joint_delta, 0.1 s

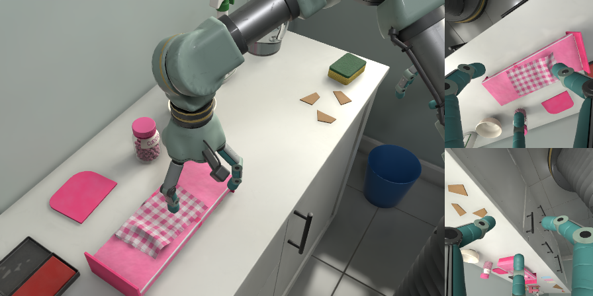R joints 99 7 -85 98 -108 91 80, 427 119 968, 0 31 -95, -97 25 8, 73, tips 0 -45 147, 38 22 147, -38 22 147. L joints 132 17 97 100 29 79 7, 251 615 1001, 0 1 -100, -71 70 1, 103, tips 0 59 147, 52 -30 147, -52 -29 147. Torso joints 279. Camera -219 665 1593, 66 -13 -74, -19 -98 0

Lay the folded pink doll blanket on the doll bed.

R500500500500500500500501t500501500i500500500m500500500 L502497498504497502499501t500500500i500500500m500500500
